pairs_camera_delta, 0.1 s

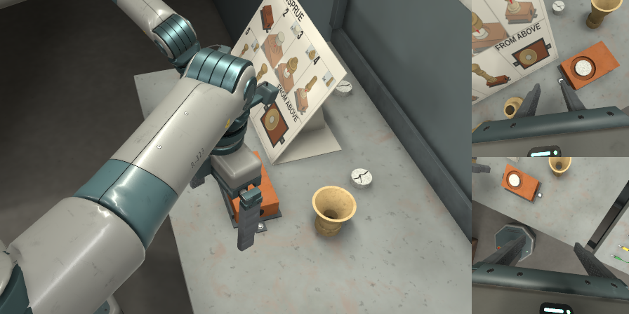R -25 82 764, -2 65 76, 56 64 -52, 128. L -21 -86 1171, 40 62 68, -7 76 -65, 53. Camera 942, 2 -65 -76

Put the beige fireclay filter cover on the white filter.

R: position x=+0 y=+1 z=+0 rotation rx=+0.0 ry=+0.1 rz=-0.1 | L: position x=-19 y=-50 z=+46 rotation rx=+0.2 ry=-0.7 rz=-4.6
